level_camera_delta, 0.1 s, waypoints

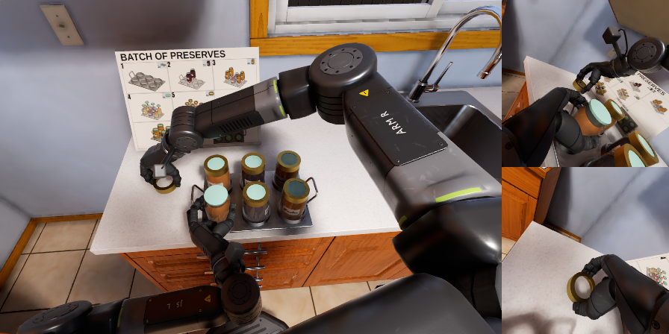R -234 512 383, 0 100 0, -97 0 24, 54, tips 15 12 124, 24 81 126, 7 81 125, -9 40 61, -21 40 55. L -83 497 298, 18 21 96, 98 0 -18, 59, tips 15 -9 124, 24 -83 125, 6 -83 125, -10 -40 60, -21 -40 54. Base. Head -20 50. Camera 567, 0 76 65, 100 0 0

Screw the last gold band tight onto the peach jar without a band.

R532472484499473500486t503535491i498481497m499481495r500501496l500501497 L499500500499501500486t503464492i499518498m499520495r500499498l500501499 B500500500 E501500
